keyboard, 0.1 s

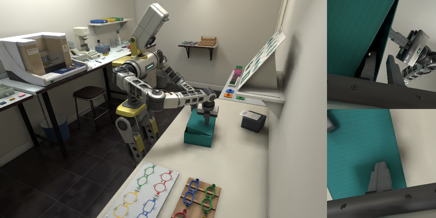R 245 636 986, 9 96 25, 94 0 -35, 0. L 212 632 1096, -2 11 -99, 27 -96 -11, 22. Base. Camera 736, -1 48 88, 100 2 0

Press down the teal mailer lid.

L> r2 w15 x1
